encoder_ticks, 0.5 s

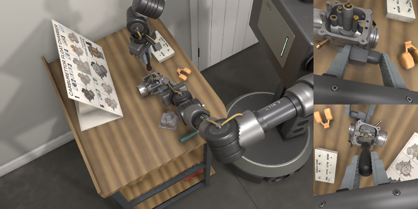R joints 126 7 -132 87 -55 38 -144, 575 -128 1010, -1 1 -100, 74 67 0, 19. L joints 89 15 -124 98 0 -7 -92, 525 -86 834, 17 -80 -57, -98 -21 0, 50. Torso joints 671. Base. Camera 623 654 1989, -3 -50 -86, -96 26 -12
3485,2130,550,3035,1421,2484,405,19,3055,2217,634,3167,2045,1967,997,50,671,0,0,2048

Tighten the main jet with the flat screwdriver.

3479,2130,549,3035,1423,2479,406,0,3055,2216,633,3165,2043,1969,998,40,671,0,0,2048
